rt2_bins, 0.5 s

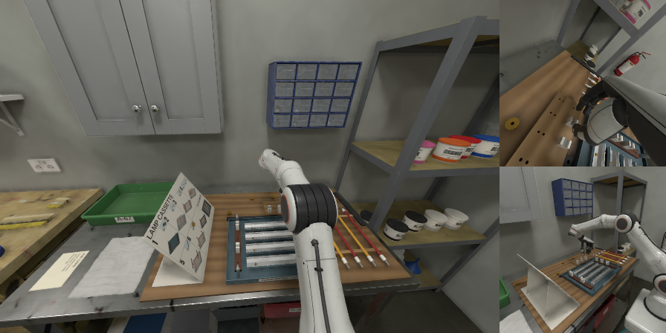R 728 -131 96, 0 0 -100, -1 -100 0, 33, tips 21 39 176, 34 94 178, 9 94 178, -14 57 94, -30 55 84. Base. Head -5 28. Camera 34 149 680, 88 -7 -47, -8 -100 0

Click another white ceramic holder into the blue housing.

0 129 128 116 128 128 128 197 128 130 128 128 126 128 128 126 128 128 128 128 128 128 128 128 128 128 128 128
